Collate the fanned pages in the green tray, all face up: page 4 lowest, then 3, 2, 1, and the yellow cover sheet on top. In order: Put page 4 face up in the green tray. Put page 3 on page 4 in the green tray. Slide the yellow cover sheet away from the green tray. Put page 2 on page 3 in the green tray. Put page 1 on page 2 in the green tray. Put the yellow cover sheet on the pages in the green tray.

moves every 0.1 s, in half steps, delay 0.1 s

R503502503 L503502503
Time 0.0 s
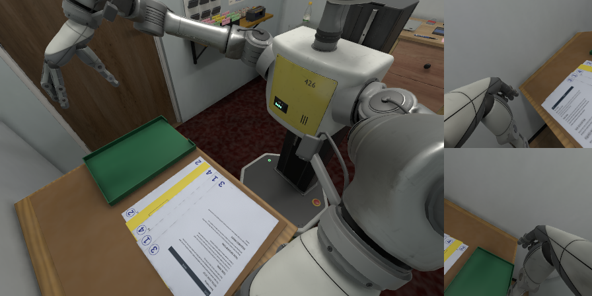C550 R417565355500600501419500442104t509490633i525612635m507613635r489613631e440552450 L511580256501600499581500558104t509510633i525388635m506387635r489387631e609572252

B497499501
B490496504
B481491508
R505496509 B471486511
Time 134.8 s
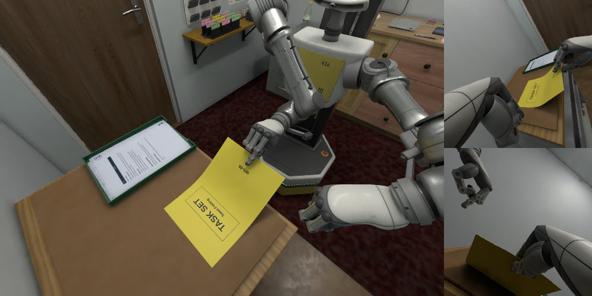C550 R515609335442557442460418460000t517543635i518556636m507548568r489545561e533547439 L542601289476597502597525492000t523452587i519449634m506453580r489457572e632599338

R485392495505500496500t502514495
R485394495503500497500t501514495
R480396499503500497500t501514496
R474398506503500497500t501514496
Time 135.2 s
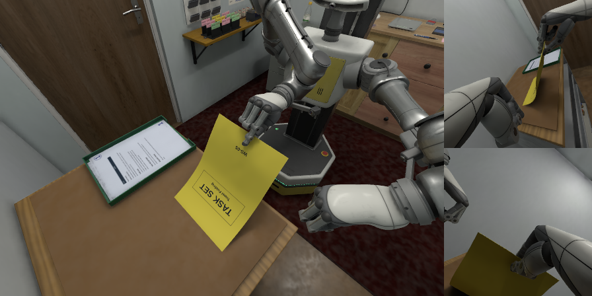C550 R511583333444561444457421457000t517543635i518556636m507549567r489547560e531536451 L542601289476597502597525492000t523452587i519449634m506453580r489457572e632599338

R465406515503498497500t502514495
R455416523503498497500t502514495
R440434529501500497500t502514495
R428452536499502498500t502514495e466492541
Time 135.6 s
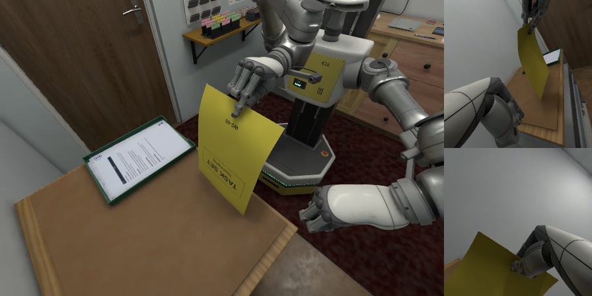C550 R503563336445564446455423454000t517543635i518556636m507549567r489547560e525531461 L542601289476597502597525492000t523452587i519449634m506453580r489457572e632599338

R417474540501502497500t502514496e462498540
R409488541t502514496
R403498543t502514495
R401504544499502498500t502513495
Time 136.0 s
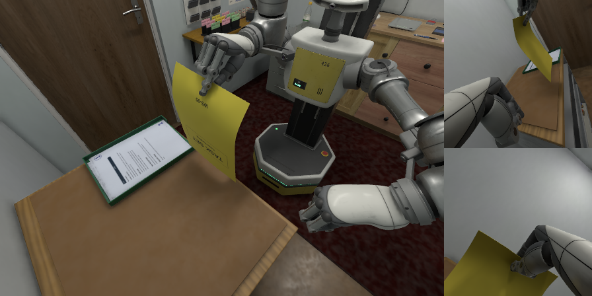C550 R486558343446565447454424454000t517544635i518557636m507549567r489547560e518530468 L542601289476597502597525492000t523452587i519449634m506453580r489457572e632600338

R401506544501502497500t502513495
R401504544502502499500t502514495
R401504544502502499500t502514496
R401504544501502497500t502514496
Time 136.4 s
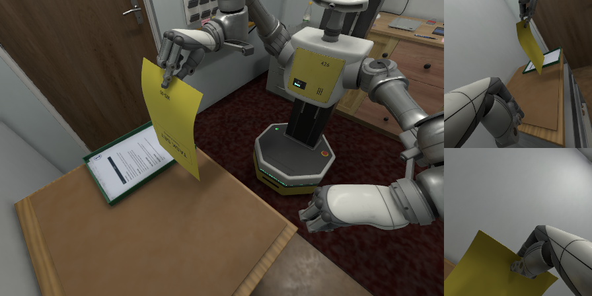C550 R465559352446566448452425454000t517543635i518556636m507549567r489547560e507533477 L542601289476597502597524492000t523452587i519449634m506453580r489457572e632600338

R404504545t502514496e466520524
R404504545500502500500t502513495e469520520
R412502540500502500500t502513495
R426504535501502497500t502513495
